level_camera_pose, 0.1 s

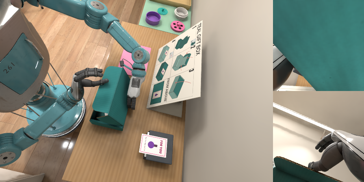R -75 438 254, 95 -26 16, -25 -97 -5, 45, tips 15 14 125, 21 74 126, 4 74 125. L 50 624 226, 4 95 -32, 15 32 94, 25, tips 15 -27 124, 21 -67 125, 4 -66 125. Base. Camera 691, 10 90 42, 99 -12 0
R481610314595474516475403495045t500500500i500500500m500500500 L513656307504595468515532594025t500500500i500500500m500500500 B500500500

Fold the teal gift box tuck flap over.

R483614313597481517481402497047t499499500 Lt500501500i500499500
